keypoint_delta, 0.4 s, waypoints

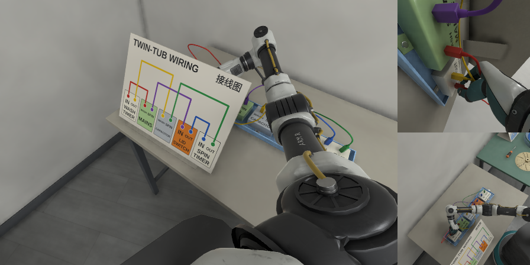R 69 491 628, -65 62 44, -56 0 -83, 1, tips 15 34 124, 16 57 125, 7 44 66, -9 40 58, -21 40 53. Base. Camera 557, 2 80 60, 100 -3 0

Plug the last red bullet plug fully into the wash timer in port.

R502505499497498499502498506t504536482i507466480m500501497r499500500l500501499 B500500501
